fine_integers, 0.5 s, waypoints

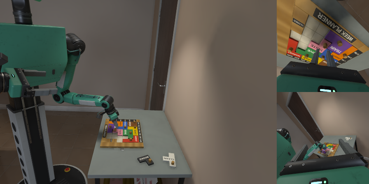R 410 -89 519, 11 98 -17, 94 -16 -30, 110. L 313 394 64, 15 29 -95, -90 44 0, 25. Base. Camera 1020 -366 727, -54 77 -36, 80 60 7
41030,-8870,51855,-15555,-10098,-9842,11000,31315,39393,6398,-15037,24178,2495,2501,0,0,0

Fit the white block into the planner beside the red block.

41079,-8832,51842,-15557,-10106,-9847,11000,48458,39294,6669,-7696,26378,1464,4201,-2,0,1
